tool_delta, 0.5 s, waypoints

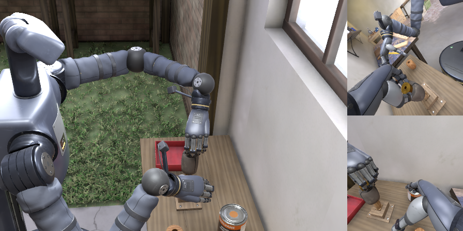R 88 910 919, -1 79 62, 100 0 2, 96, tips 15 -12 123, 21 106 124, 4 106 125, -13 107 122, -28 104 102. L 95 887 1073, -1 100 0, 17 1 99, 25, tips 15 -26 124, 21 -65 125, 4 -66 125, -12 -61 122, -27 -62 109. Base. Camera 1117, 2 57 82, 100 -4 0

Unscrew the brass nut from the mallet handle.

R500500500 L500499500500500403484t501488497i500506499m501506498r500501500l500500500 B500500500
